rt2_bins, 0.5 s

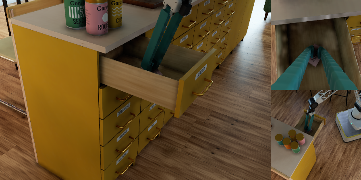R 897 173 68, 30 17 -94, 50 -87 0, 14. Camera -87 478 575, 83 -21 -53, -22 -98 4

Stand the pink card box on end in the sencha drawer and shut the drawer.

0 123 127 140 129 127 119 215
